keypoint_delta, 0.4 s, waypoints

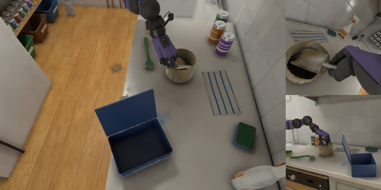R 99 592 533, 6 100 0, 50 -3 -86, 10, tips 15 34 122, 24 59 122, 7 58 122, -8 29 64, -17 31 57. Base. Camera 710, -2 85 53, 100 3 0

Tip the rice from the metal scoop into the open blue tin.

R495481498511499493501499510t500520492i498488496m499493496r500500499l501500501 B500500500
